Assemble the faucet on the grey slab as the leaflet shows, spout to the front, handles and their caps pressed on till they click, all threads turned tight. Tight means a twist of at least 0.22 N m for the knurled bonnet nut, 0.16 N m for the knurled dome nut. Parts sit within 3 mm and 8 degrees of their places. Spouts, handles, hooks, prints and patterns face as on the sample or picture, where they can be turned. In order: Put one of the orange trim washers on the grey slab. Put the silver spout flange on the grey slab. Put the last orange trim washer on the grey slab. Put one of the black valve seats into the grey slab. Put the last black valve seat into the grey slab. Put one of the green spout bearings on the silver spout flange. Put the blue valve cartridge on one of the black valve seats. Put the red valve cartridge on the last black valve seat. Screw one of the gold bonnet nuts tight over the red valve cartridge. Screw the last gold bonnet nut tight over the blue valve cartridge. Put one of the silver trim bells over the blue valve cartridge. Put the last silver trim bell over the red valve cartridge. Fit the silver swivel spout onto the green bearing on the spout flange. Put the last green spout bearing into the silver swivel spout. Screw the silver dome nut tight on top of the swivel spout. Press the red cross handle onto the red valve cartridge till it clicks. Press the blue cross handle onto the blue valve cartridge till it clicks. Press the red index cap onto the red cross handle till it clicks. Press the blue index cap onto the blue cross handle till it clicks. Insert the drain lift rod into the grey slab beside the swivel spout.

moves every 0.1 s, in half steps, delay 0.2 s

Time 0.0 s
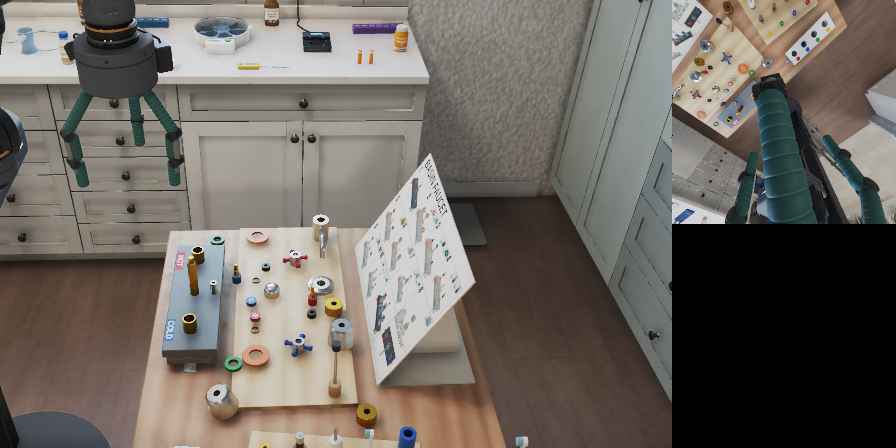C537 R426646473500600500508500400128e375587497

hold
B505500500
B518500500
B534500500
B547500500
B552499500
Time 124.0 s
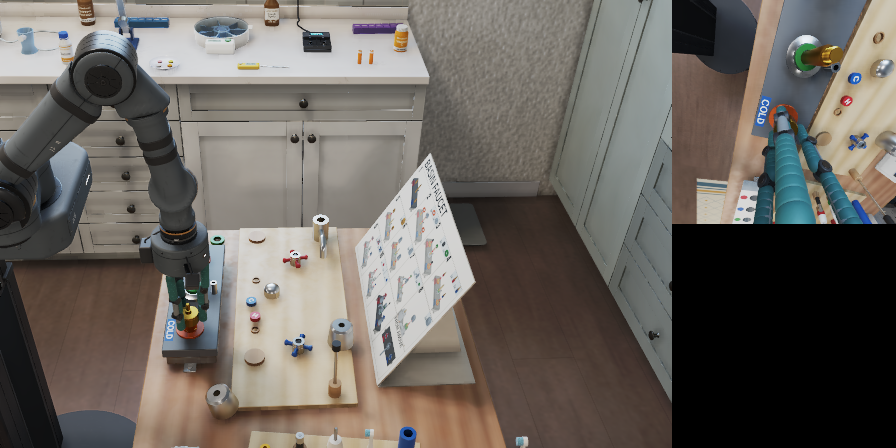C537 R432751508500600500552500585036e412622504

R498500501500614500500
R500500500501612502500
R498500501500612500500e492504498
R498500501500614500500
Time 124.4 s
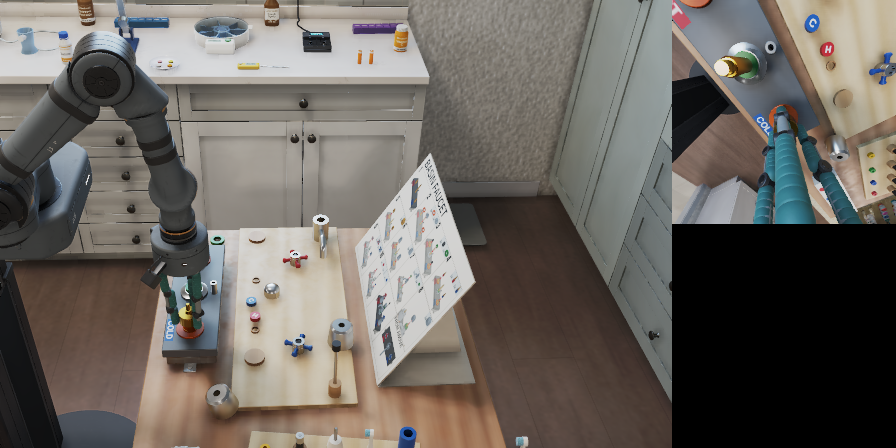C537 R432751508500600500598500519036e412622504

R498500501500614500500
R498500501500612500500
R498500501500612500500
R498500501502614499500
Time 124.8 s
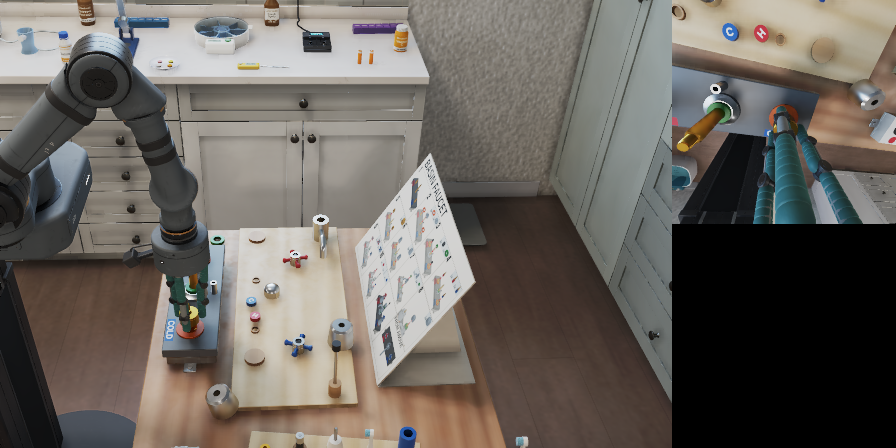C537 R432751508500600500580500439036e411623503

R498500501502614499500
R498500501500612500500
R498500501500612500500
R498500501500612500500
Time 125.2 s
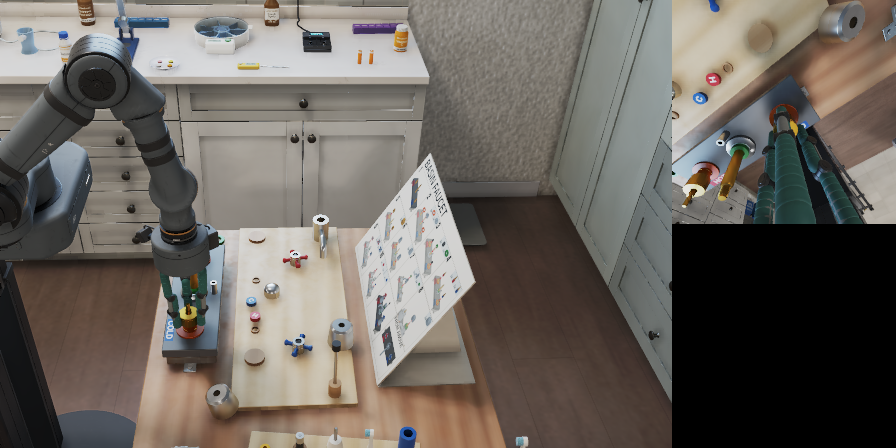C537 R432752508500600500508500400036e410623503

R498500501500614500500
R498500501500614500500
R498500501500612500500
R500500500500612500500
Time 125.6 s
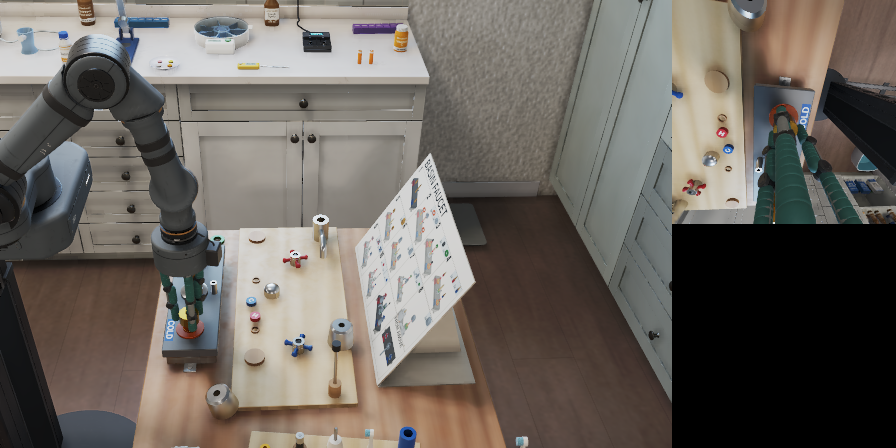C537 R432752508500600500432500427036e409624503

R500500500500612500500
R500500500500614500500e476510497
R500500500500614500500
R498500501500612500500
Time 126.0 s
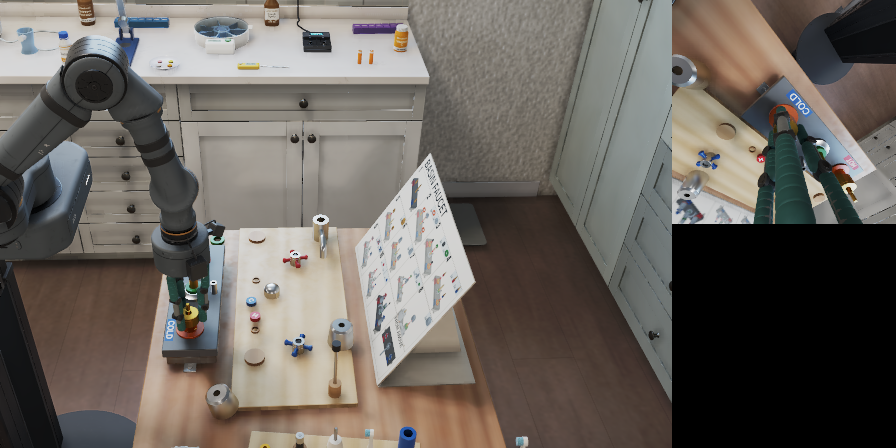C537 R432752508500600500400500501036e409624503

R500500500500612500500
R498500501500614500500
R500500500500606500510
R500500500500570500506
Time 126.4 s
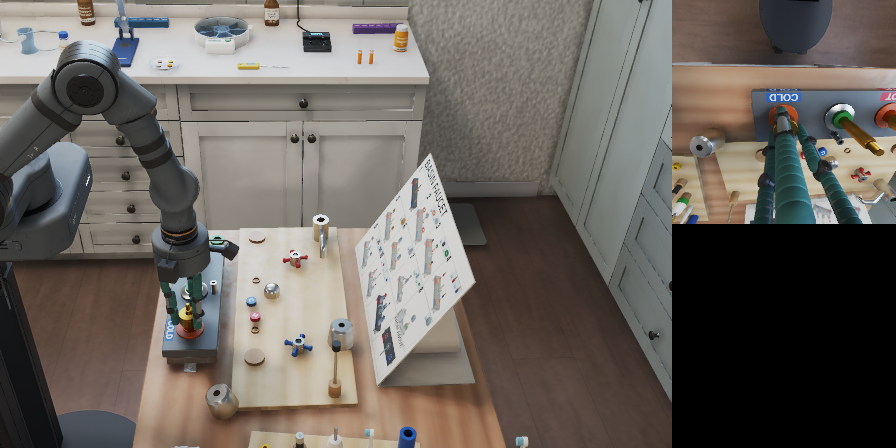C537 R432752508500600500434500575036e405626502

R498500501500524500500
R500500500499466498500
R500500500499418498500e497496502
R500500500500396500500
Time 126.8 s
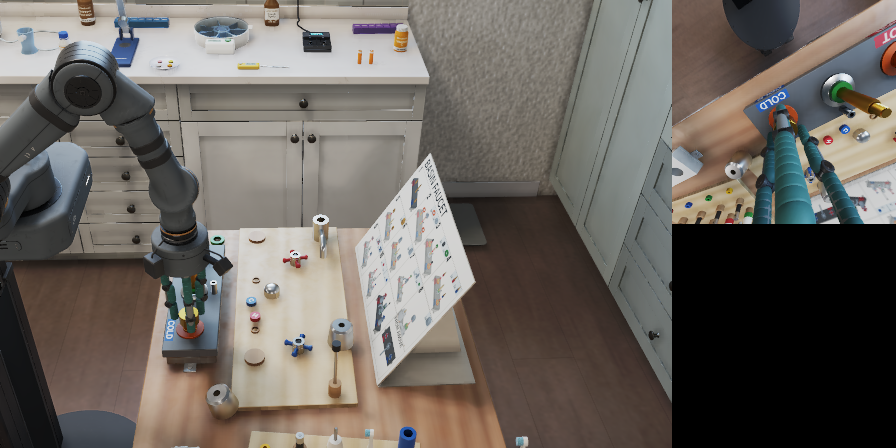C537 R432752508500600500467500594042e405626502

R500500500500392500500
R500500500500392500500
R502500499500392500500
R500500500500394500500
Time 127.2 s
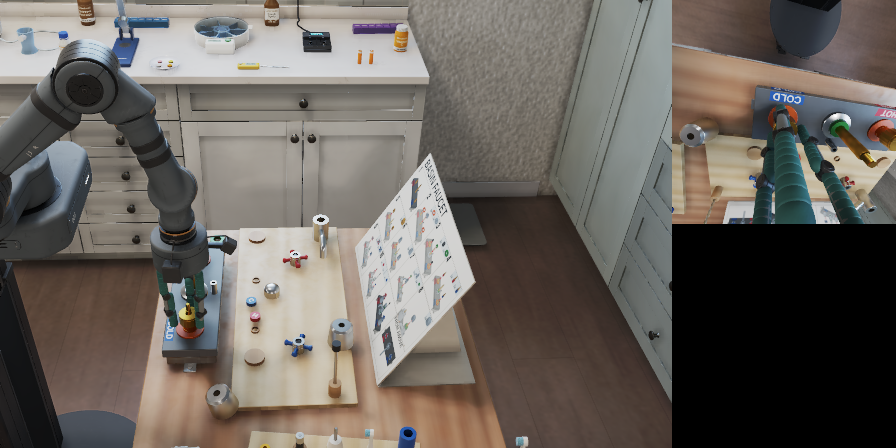C537 R432752508500600500411500546042e406625503

R500500500500394500500e500500500
R500500500500394500500
R500500500500392500500
R500500500500392500500
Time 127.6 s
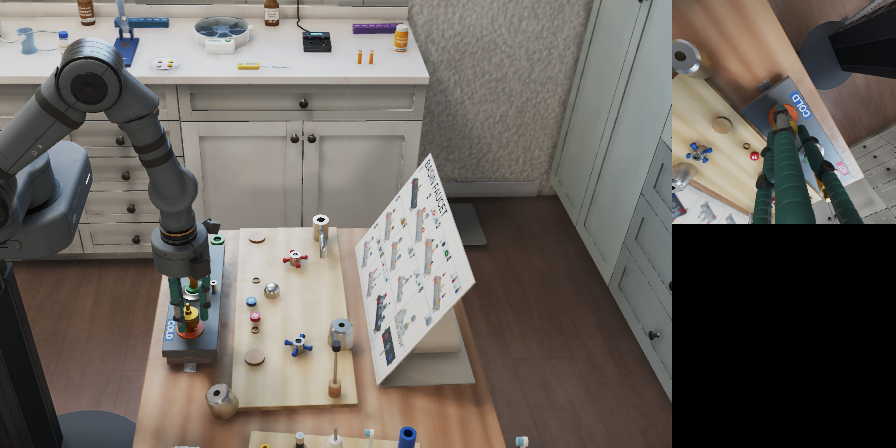C537 R432752508500600500405500469042e407625503

R500500500500394500500
R500500500500394500500
R500500500500394500500
R500500500500392500500
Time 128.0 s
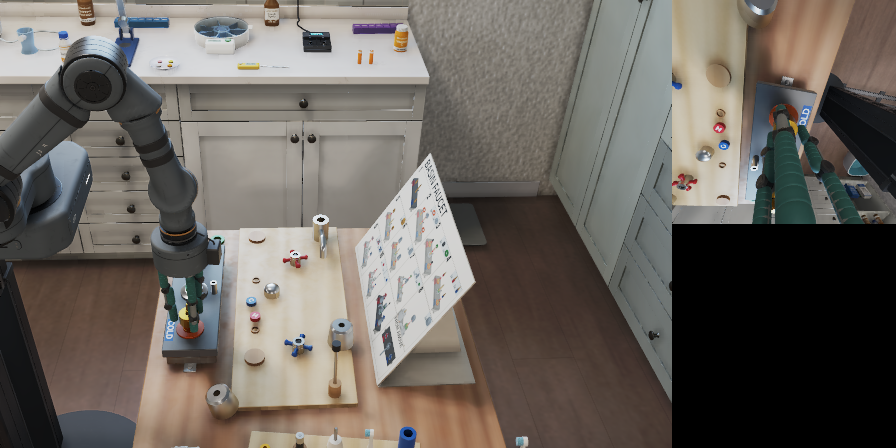C537 R432752508500600500455500411042e408624503

R500500500498392501500
R500500500498394501500
R500500500500394500500e502500499
R500500500500394500500
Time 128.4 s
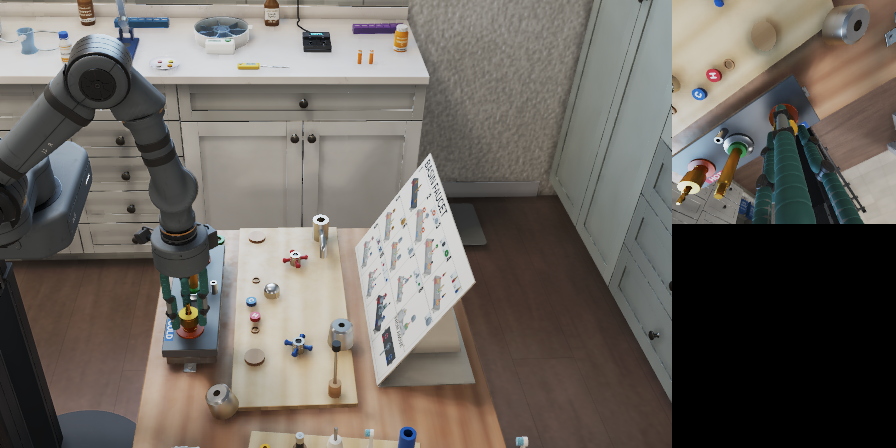C537 R432752508500600500533500406042e410623503

R500500500500400500483
R500500500500432500500
R500500500500476500500
R500500500500536500500
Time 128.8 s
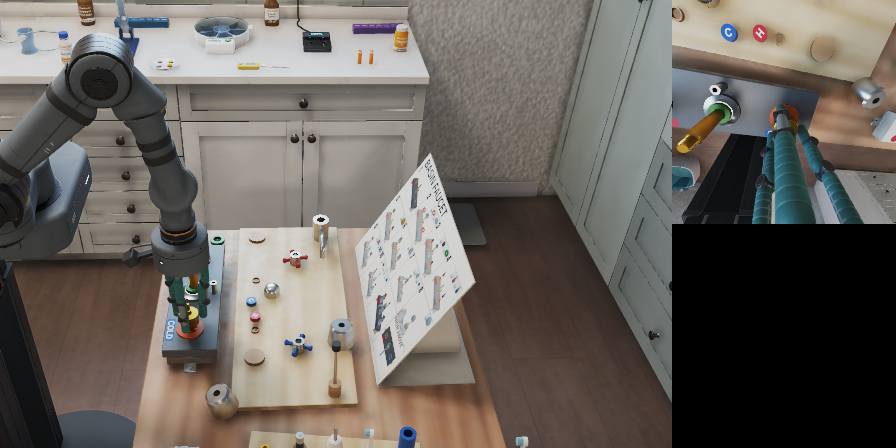C537 R432752508500600500588500452041e411623503

R500500500500582500500
R500500500500604500500e491502496
R500500500500608500500
R500500500500606500500
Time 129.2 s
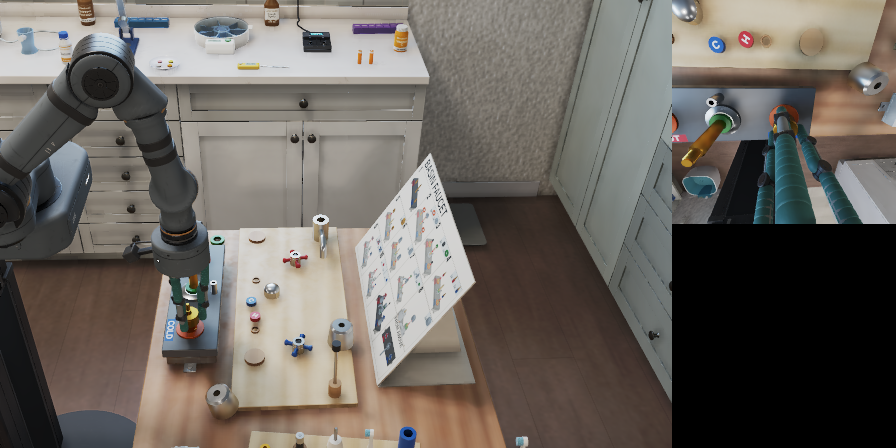C537 R432752508500600500567500426035e411623503

R500500500500606500500
R498500501500606500500
R498500501500606500500
R498500501500606500500
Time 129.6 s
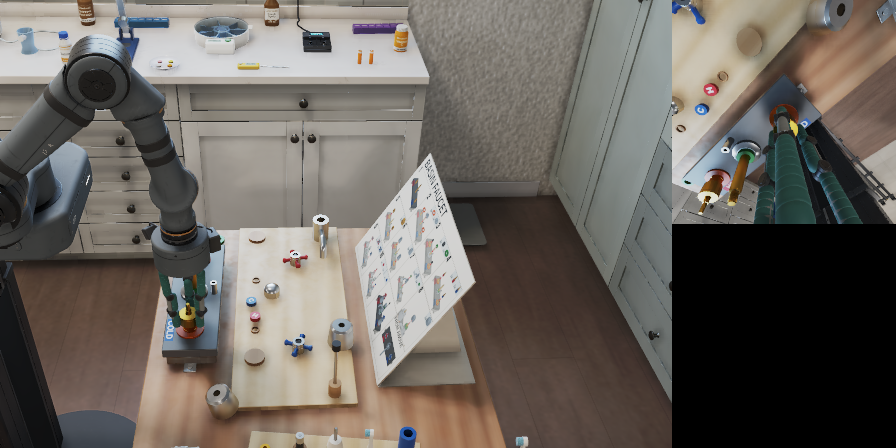C537 R432752508500600500494500400035e410624503

R498500501500608500500
R498500501500608500500
R498500501500606500500
R498500501500606500500
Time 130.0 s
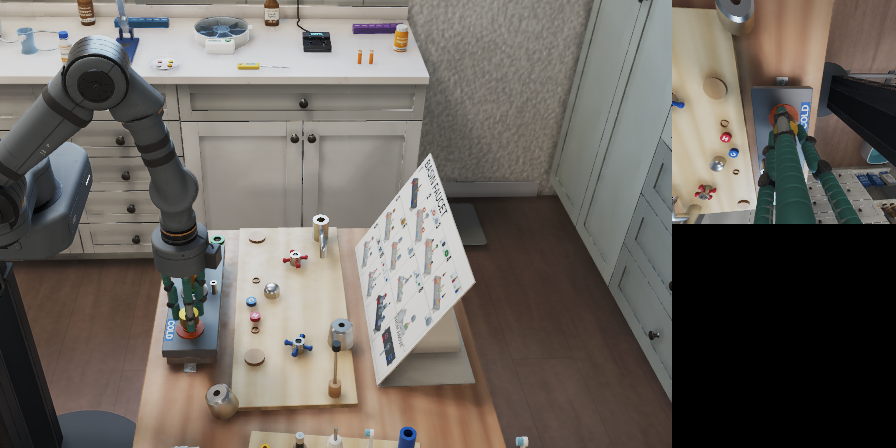C537 R432752508500600500425500434035e409624503

R498500501500598500500
R498500501500562500500
R498498501500524500500e481506499
hold
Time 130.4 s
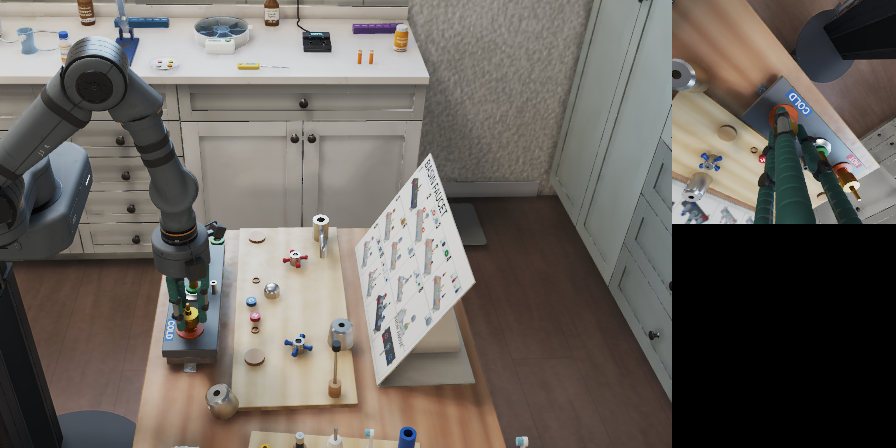C537 R432752508500600500400500500035e409624503

hold
hold
R498500501500542500500
R498500501500578500500
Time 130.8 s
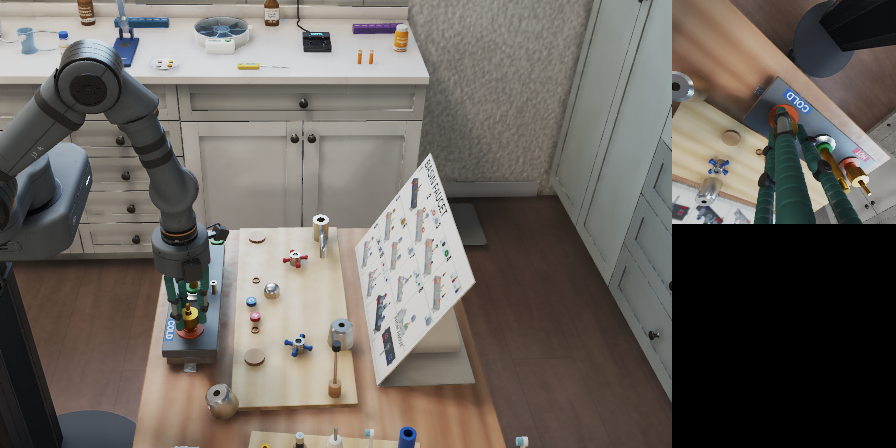C537 R432752508500600500400500505035e407625503

R498500501500560500500
hold
hold
R498500501500504500500
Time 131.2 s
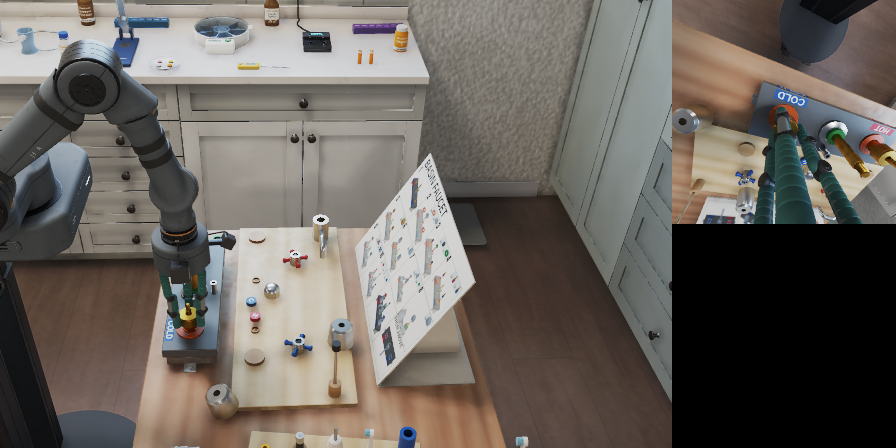C537 R432752508500600500408500540035e406625503

hold
hold
R500500500
R500500500500502500510
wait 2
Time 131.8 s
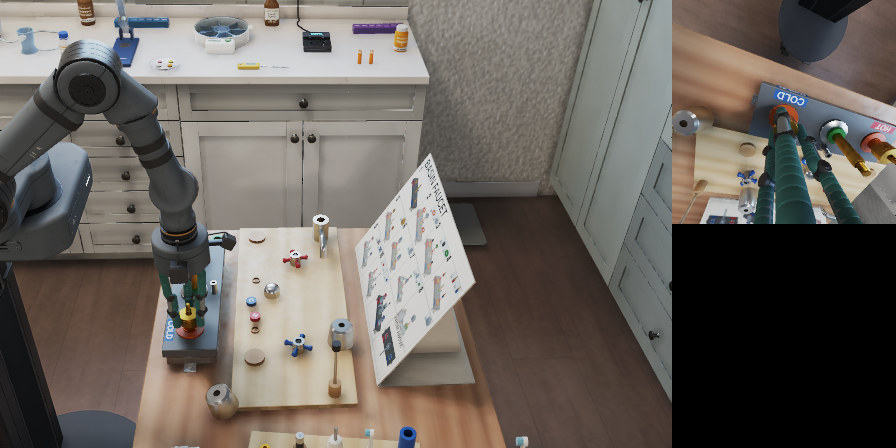C537 R432752508500600500409500541035e406625503

hold
hold
hold
R500480500
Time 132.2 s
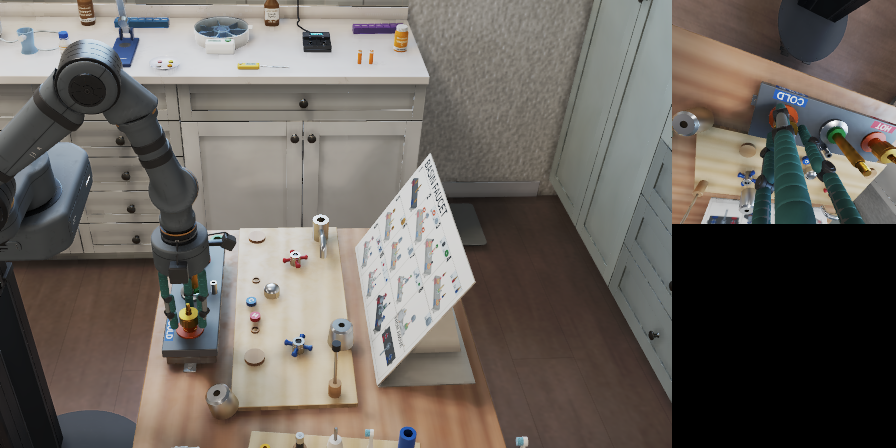C537 R432752508500600500409500542045e406625503

R500458500
R502436495
R504426486500496500519
R511440474501482497500
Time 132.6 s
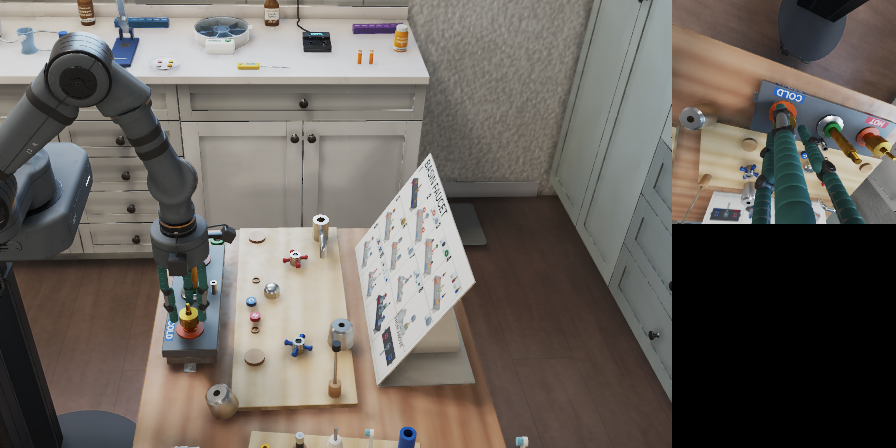C537 R432746508500600500409500542045e404622502

R516464459501464493500
R523490442500448491500
R527508430499438487500
R532520421498432485500
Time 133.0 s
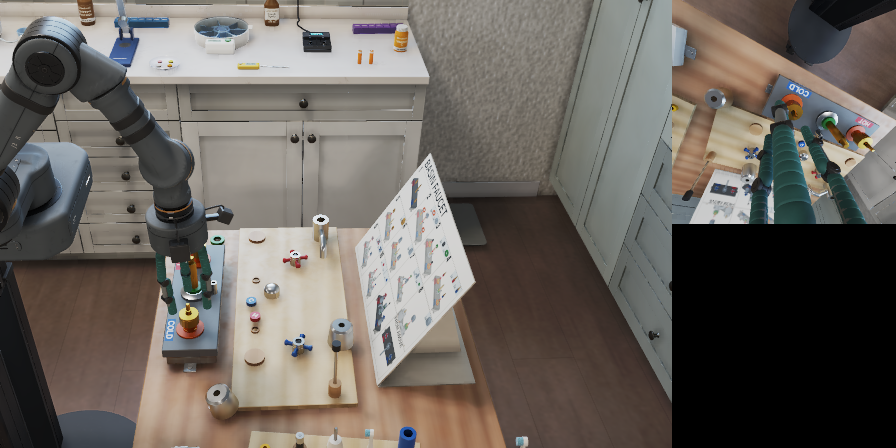C537 R435735501504600501403504524061e396615498

R532524418497430486500
R532526418494430485500e514524447
R532528418492432482500e513526445
R529532424492432482500e508532445
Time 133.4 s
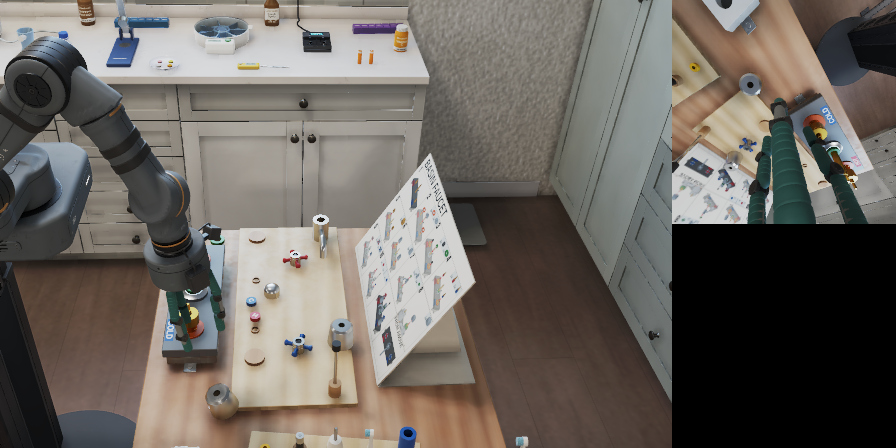C537 R441739484513599504404513475064e397618488

R524540436493436483500e501544449
R517548456494458490500e517544461
R509554475497484495500e524540473
R506540490e522526486
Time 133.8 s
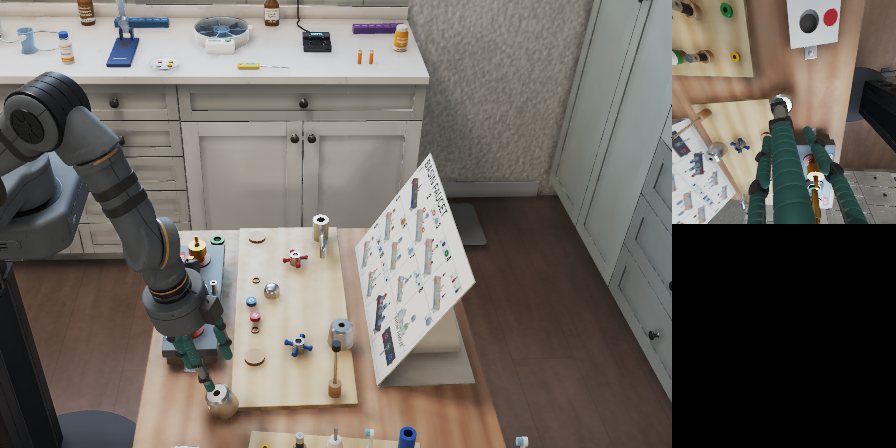C537 R447747469522597508427522435064e399626476

R502520499
hold
hold
hold
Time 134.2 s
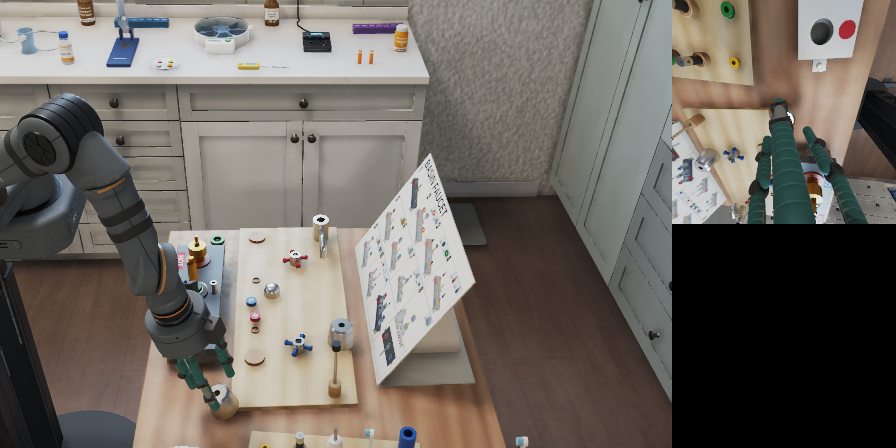C537 R448754467523597508430522432064e403632472

hold
hold
R500500500
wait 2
R506522503503500496500
R512544505506500494500e503544489
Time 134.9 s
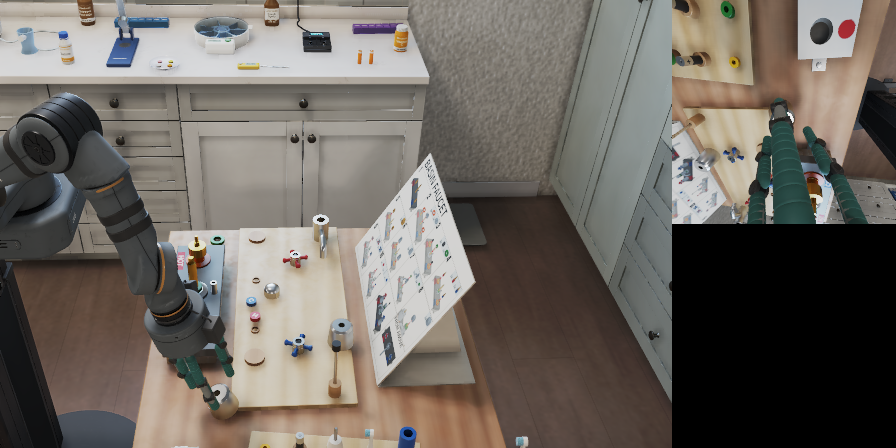C537 R448754467523597508430522432064e403632472

R510548506e513544490
R511536503e518532495
R505520502500498500500e508516498
R501506502499498498479e500506500
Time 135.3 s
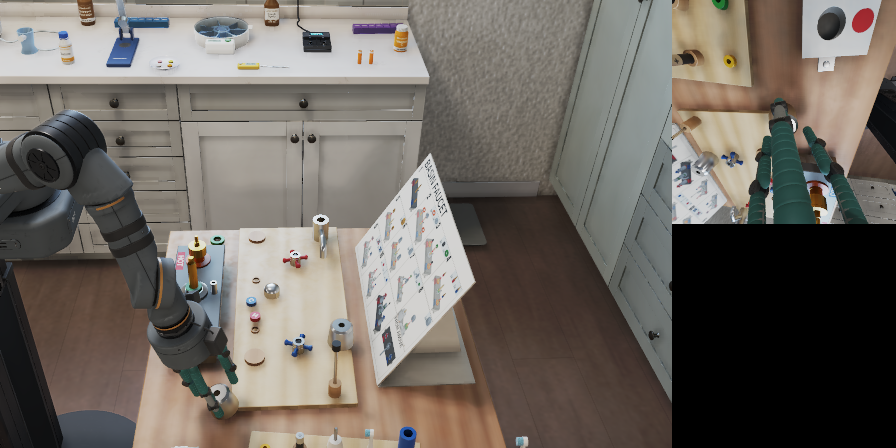C537 R450761468525596511430526433064e405639470

R500500500501500497500
R500500500502504499500
R500500500501502502500
hold
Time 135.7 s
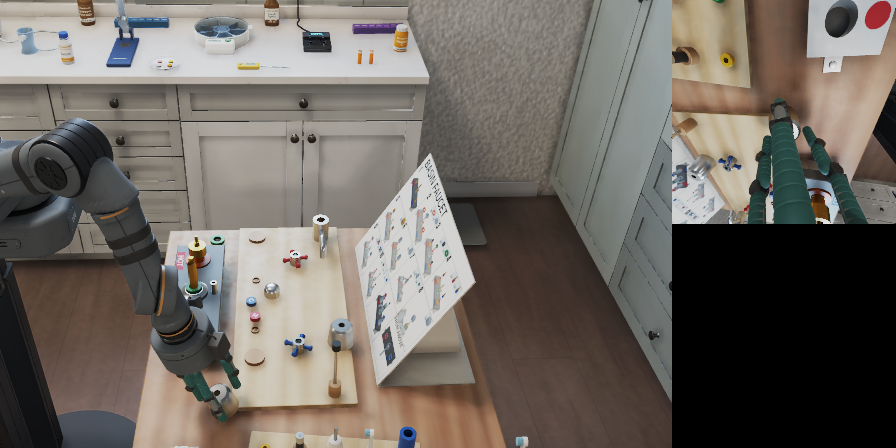C537 R451763469526596511431526432061e406641470

R500500500500498500500
hold
hold
R500478500
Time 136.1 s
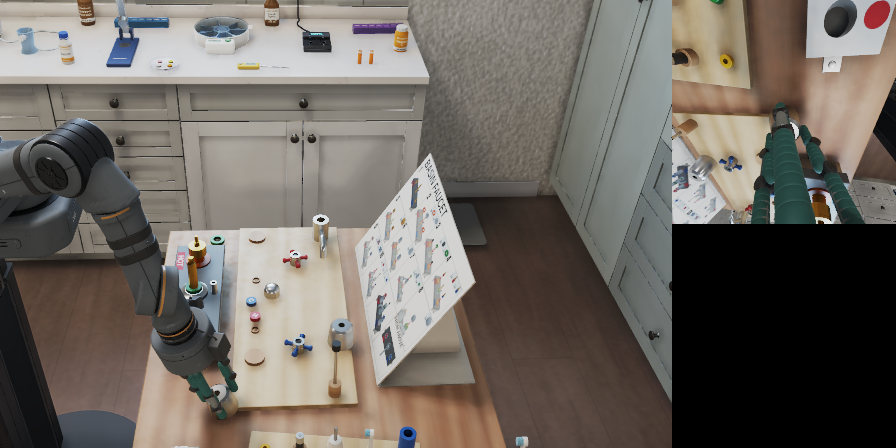C537 R451763468525596511431526433048e406641470

R497452504
R491426517498498501500
R484414534496492505500
R476420557491482509500
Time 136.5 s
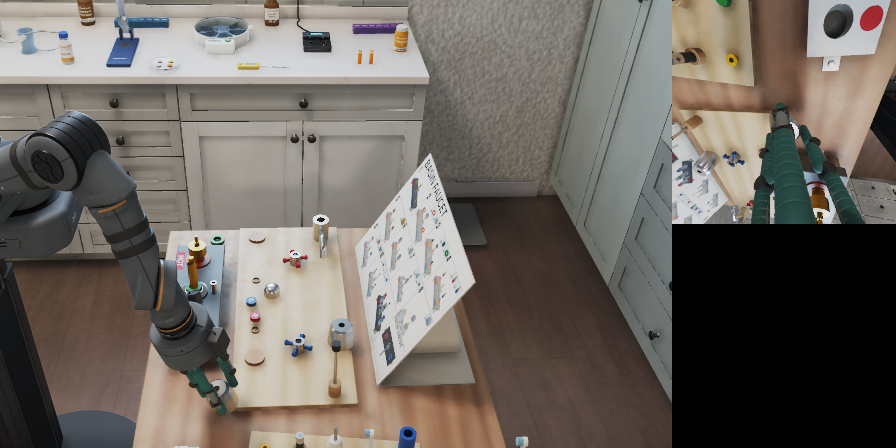C537 R451759469526596511431526433048e405636470

R468436575488474516500
R462448585486470517500
R459454591489470517500e501446580
R456458593489470517500e483462576
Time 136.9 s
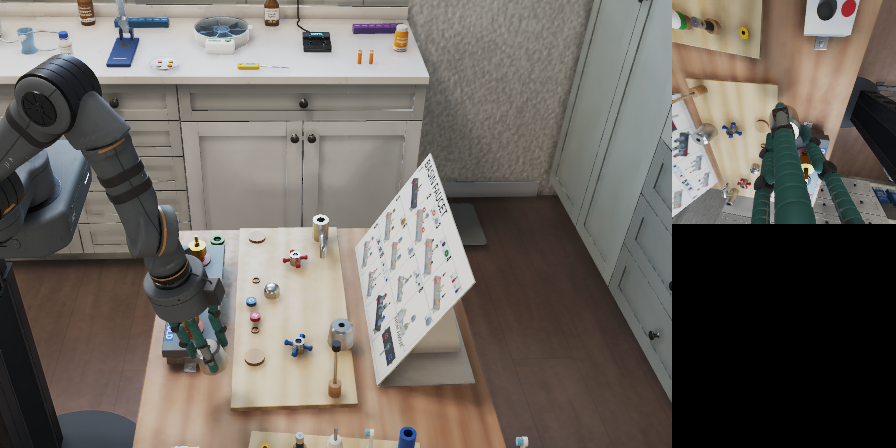C537 R446742479520598508438519424048e403619481

R455460589490470519500e471474564
R462468576493472516500e476486548
R469482560494478515500e487494535
R481506540498486508500e505506522
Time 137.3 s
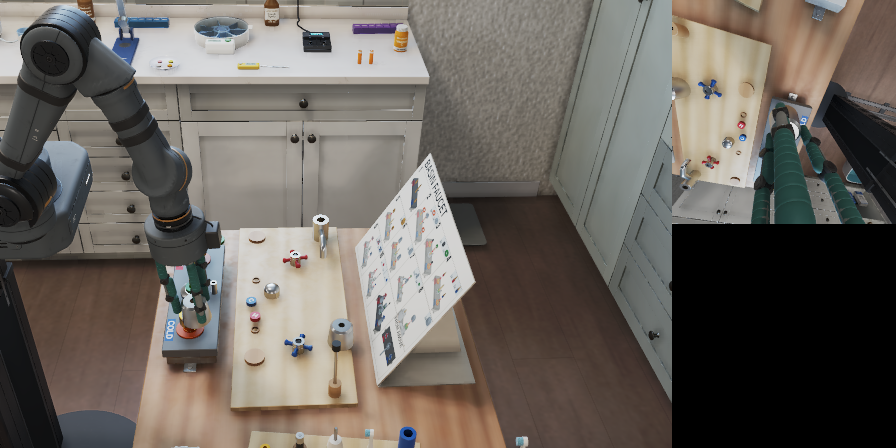C537 R437733498507600502455505411048e400609496

R492524523e516512512
R496522509e514512504
Re504506500
R500498500500500500500
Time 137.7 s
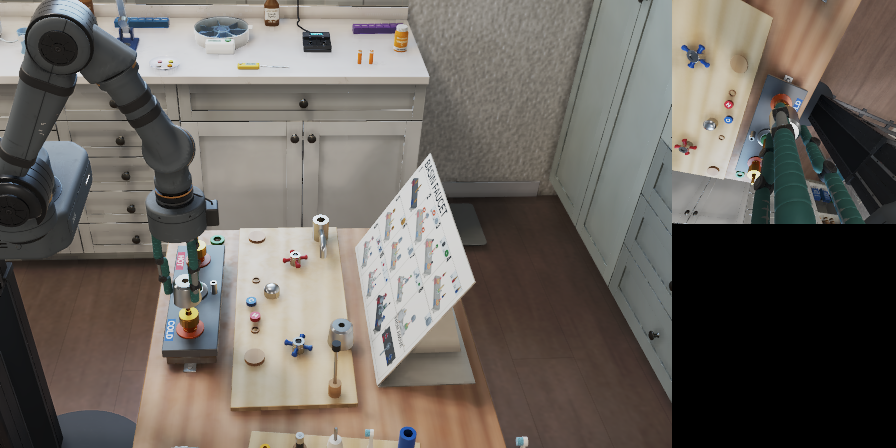C537 R432733507501600500465500406048e400610502

R498498501
hold
R500504500
R500518500
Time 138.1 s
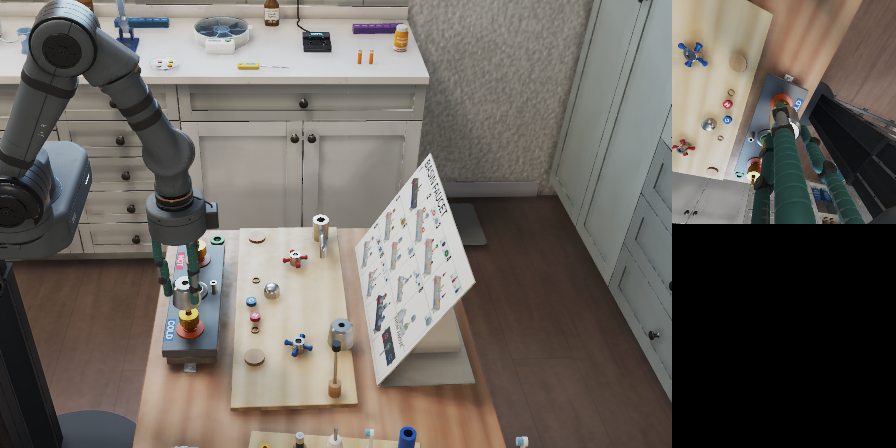C537 R432734508500600500465500406048e400610502

R500536500
R500552500e537532505
R500560500e539544504
R500550500e530534504
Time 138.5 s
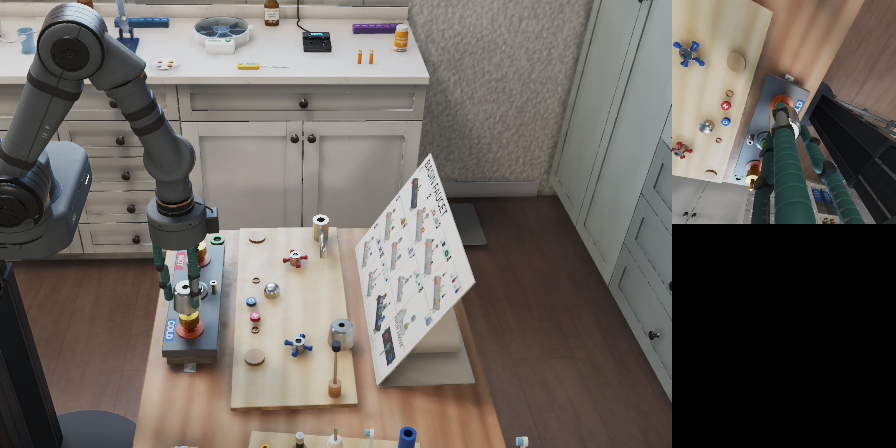C537 R432738508500600500465500406048e404612503

R500534500
R500526500
R500522500
R500514500
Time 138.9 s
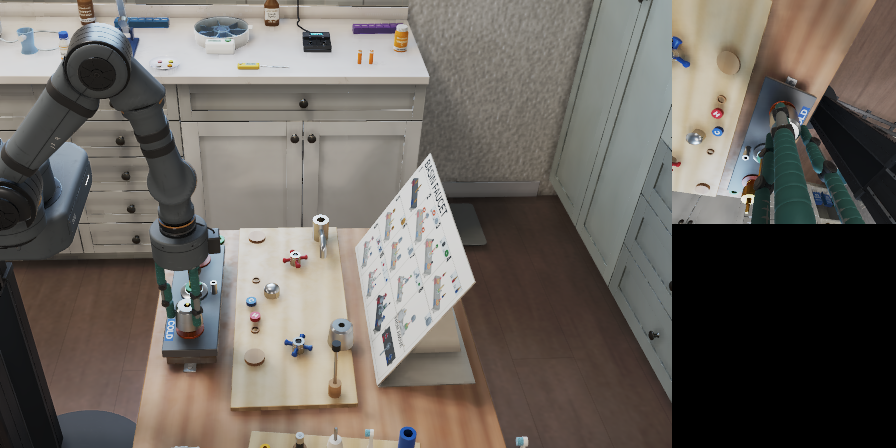C537 R432749508500600500465500406048e411620504

hold
hold
R500502500500500500510
hold
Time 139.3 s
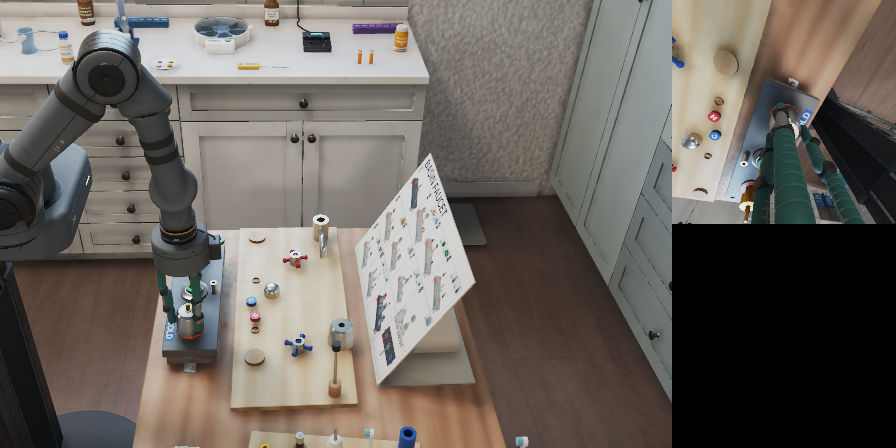C537 R432751508500600500465500406048e414622504

hold
hold
hold
hold
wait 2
